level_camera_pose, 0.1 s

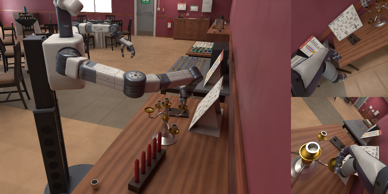R 226 534 1153, 0 100 0, -5 0 100, 25, tips 15 26 124, 24 65 125, 6 66 125, -10 40 66, -22 40 59. L -133 397 1699, 0 100 0, -97 0 24, 55, tips 15 -12 125, 24 -82 125, 6 -82 126, -10 -40 66, -21 -39 59. Base. Camera 769, 1 40 92, 100 -2 0
R557634538500600500495500600025t500500500i500500500m500500500r500500500l500500500 L467599675500600500403500524055t500500500i500500500m500500500r500500500l500500500 B500500500

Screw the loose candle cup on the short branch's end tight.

R557634538500600500534500594007t503523493i498489496m499492496r500500497l501500497 Ll500500499
